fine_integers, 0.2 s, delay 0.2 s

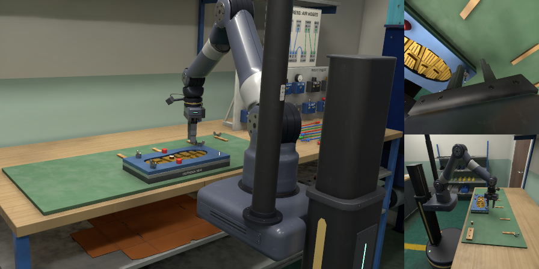R 538 -105 79, -1 0 -100, 89 -45 -1, 41. Base. Camera -616 796 457, 75 -62 -24, -63 -78 4
53794,-10476,7890,-26754,-16430,119,4065,0,0,0

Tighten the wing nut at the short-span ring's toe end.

53203,-14622,7863,-24962,-19005,49,3976,4,2,4
